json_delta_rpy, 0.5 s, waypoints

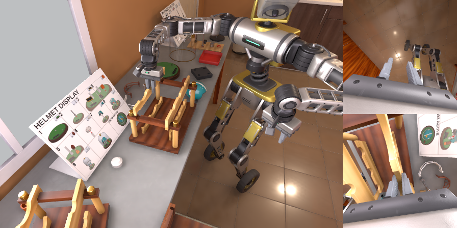R 545 -184 197, 0 0 -100, 58 -81 0, 12. L 325 331 199, -25 1 -97, -2 -100 0, 38. Base. Camera 944 535 785, -43 -60 -67, -81 58 0

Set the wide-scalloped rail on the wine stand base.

{"right": {"position": {"x": -0.4, "y": 0.2, "z": -6.9}, "rotation": {"roll": -0.1, "pitch": 0.0, "yaw": 0.3}, "grip": 0.00}, "left": {"position": {"x": -0.2, "y": -0.2, "z": 0.2}}, "base": {"forward": 0.0, "left": -0.1, "turn_left": 0.0}}
